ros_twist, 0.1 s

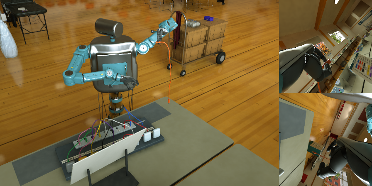R 371 133 311, 69 58 -44, -64 77 0, 29, tips 16 16 107, 16 78 108, 6 44 74. L 432 279 675, 70 -26 -66, -62 22 -75, 1, tips 19 -34 106, 19 -56 108, 7 -45 62. Base. Camera 1916 -101 1244, -84 14 -53, 17 99 0

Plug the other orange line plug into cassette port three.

right_twist: {linear: {x: 0.000, y: 0.000, z: 0.000}, angular: {x: 0.00, y: 0.00, z: 0.00}}
right_gripper: {position: 0.030}
right_thumb: {thumb_x: 0.000, thumb_y: 0.000, thumb_z: 0.000}
right_index: {index_x: 0.000, index_y: 0.000, index_z: 0.000}
right_middle: {middle_x: 0.000, middle_y: 0.000, middle_z: 0.000}
left_twist: {linear: {x: 0.000, y: 0.000, z: 0.000}, angular: {x: 0.00, y: 0.00, z: 0.00}}
left_gripper: {position: 0.000}
left_thumb: {thumb_x: 0.000, thumb_y: 0.000, thumb_z: 0.000}
left_index: {index_x: 0.000, index_y: 0.000, index_z: 0.000}
left_middle: {middle_x: 0.000, middle_y: 0.000, middle_z: 0.000}
cmd_vel: {linear: {x: 0.000, y: 0.000}, angular: {z: 0.00}}
